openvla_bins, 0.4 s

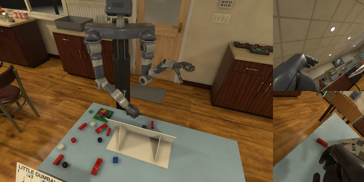R -29 198 1196, -4 78 62, 98 14 -12, 14, tips 18 26 106, 17 68 107, 6 43 75, -10 40 66, -21 39 59. L 306 -92 959, 32 83 -45, -16 51 84, 96, tips 15 12 123, 21 -106 124, 4 -106 125, -13 -107 122, -28 -104 102. Base. Camera 955, 3 -79 -61

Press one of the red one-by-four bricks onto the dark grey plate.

202 143 124 128 119 121 37 128 128 128 128 128 128 128 128 128 128 128 128 128 128 128 128 128 128 128 128 128 255 128 128 128 128 128 128 128 128 128 128 128 128 128 128 128 128 128 128
